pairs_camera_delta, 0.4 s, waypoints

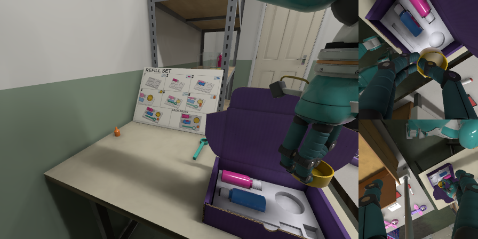R 220 -75 -191, -12 84 53, -69 -45 57, 126, tips 0 -75 146, 12 74 147, -12 74 147. L 201 80 238, 0 92 40, 91 -16 37, 0, tips 0 7 145, 12 -5 147, -12 -7 146. Base. Head 46 24. Camera 324, 0 -92 -40

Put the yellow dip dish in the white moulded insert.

R: position x=+0 y=+0 z=+0 index index_x=+0 index_y=+0 index_z=+0 middle middle_x=+0 middle_y=+0 middle_z=+0 | L: position x=+24 y=+57 z=+54 rotation rx=-0.1 ry=-3.7 rz=-2.2 thumb thumb_x=+0 thumb_y=-8 thumb_z=-4 index index_x=+0 index_y=+7 index_z=-3 middle middle_x=+0 middle_y=+7 middle_z=-3
